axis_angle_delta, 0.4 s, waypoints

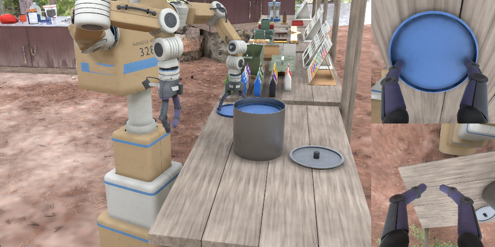R 344 -314 252, 0 0 -100, -8 100 0, 27, tips 0 -22 146, 0 21 146. L 197 524 15, 0 0 -100, 94 34 -1, 126, tips 0 75 145, 0 -74 146. Base. Camera 979 -1339 722, -46 81 -36, 87 48 -3

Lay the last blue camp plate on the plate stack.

right position: 0.0 -0.1 -0.1; gripper: 2.7; thumb: 0.0 0.0 0.0; index: 0.0 -0.1 0.0
left position: 0.0 -0.1 -0.5; rotation: -0.18 0.98 0.04 1.0; thumb: 0.0 1.0 -0.5; index: 0.0 -1.0 -0.5
base: 0.0 0.0 0.0
